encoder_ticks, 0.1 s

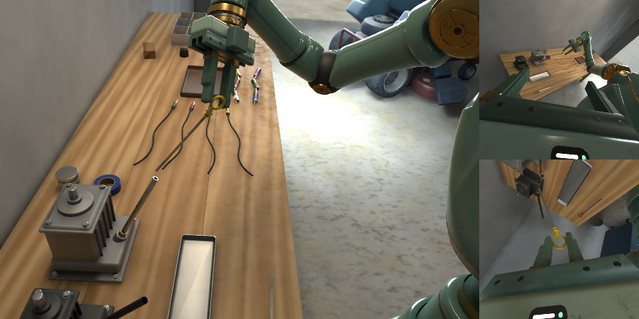R joints -12 46 59 112 -137 132 43, 310 -502 329, 54 44 -72, -84 20 -50, 27. L joints 76 31 -35 104 -92 88 -35, 412 35 572, -6 -93 -36, -98 -2 20, 110. Torso joints 459. Camera 695 -78 646, -58 -54 -61, -72 70 6
1912,2576,2718,3317,488,3552,2538,27,2918,2406,1648,3227,1004,3050,1655,110,459

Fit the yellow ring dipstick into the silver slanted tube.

1922,2592,2713,3292,498,3555,2642,0,2918,2406,1647,3226,1004,3050,1654,110,459
